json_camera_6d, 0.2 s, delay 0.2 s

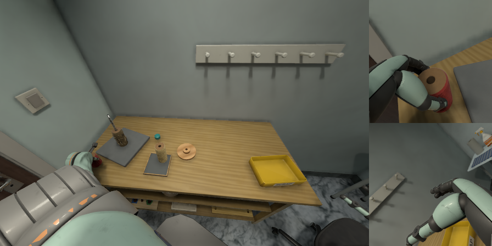R 464 188 327, -24 -73 65, 97 -14 19, 81, tips 13 -10 103, 18 89 104, 3 90 105. L -519 201 692, 7 33 94, 99 5 -9, 49, tips 13 -10 104, 18 -71 105, 3 -72 105. Base. Head 33 40. Camera 677, -2 -74 -67
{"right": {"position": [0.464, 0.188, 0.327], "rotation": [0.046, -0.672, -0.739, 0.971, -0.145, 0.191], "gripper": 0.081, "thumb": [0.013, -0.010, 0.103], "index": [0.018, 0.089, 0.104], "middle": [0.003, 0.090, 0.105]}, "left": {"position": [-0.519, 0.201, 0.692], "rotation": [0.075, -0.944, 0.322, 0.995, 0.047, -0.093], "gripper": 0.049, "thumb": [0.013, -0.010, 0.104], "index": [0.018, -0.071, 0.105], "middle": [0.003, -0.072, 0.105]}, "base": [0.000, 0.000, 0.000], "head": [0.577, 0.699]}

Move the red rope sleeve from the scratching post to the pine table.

{"right": {"position": [0.464, 0.188, 0.327], "rotation": [0.046, -0.672, -0.739, 0.971, -0.144, 0.192], "gripper": 0.081, "thumb": [0.013, -0.010, 0.103], "index": [0.018, 0.089, 0.104], "middle": [0.003, 0.090, 0.105]}, "left": {"position": [-0.517, 0.215, 0.704], "rotation": [0.071, -0.936, 0.345, 0.994, 0.038, -0.101], "gripper": 0.034, "thumb": [0.015, -0.032, 0.101], "index": [0.018, -0.056, 0.103], "middle": [0.003, -0.066, 0.104]}, "base": [0.000, 0.000, 0.000], "head": [0.575, 0.699]}
